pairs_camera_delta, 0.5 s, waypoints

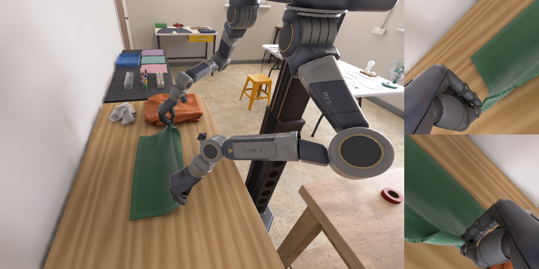R -174 -58 1002, 7 76 65, -95 25 -18, 2, tips 15 33 125, 22 50 125, 5 51 126, -13 48 123, -28 49 109. L -61 203 658, 8 77 63, 99 -14 5, 0, tips 17 -40 123, 22 -50 126, 4 -46 125, -13 -47 122, -27 -49 109. Base. Camera 1507, 4 -78 -62

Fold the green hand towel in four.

R: position x=+46 y=+18 z=+27 rotation rx=+0.5 ry=+1.5 rz=-1.6 grip=-2 thumb thumb_x=+3 thumb_y=+31 thumb_z=-12 index index_x=-3 index_y=-16 index_z=-7 middle middle_x=+0 middle_y=-9 middle_z=-5 ring ring_x=+0 ring_y=-2 ring_z=-1 little little_x=+0 little_y=+0 little_z=+0 | L: position x=+50 y=+21 z=+32 rotation rx=+0.4 ry=+1.1 rz=-1.4 grip=+1 thumb thumb_x=+1 thumb_y=-21 thumb_z=-9 index index_x=-2 index_y=+15 index_z=-7 middle middle_x=+1 middle_y=+6 middle_z=-4 ring ring_x=+0 ring_y=+0 ring_z=+0 little little_x=+0 little_y=+0 little_z=+0 | base forward=+0 left=+0 turn_left=+0.0
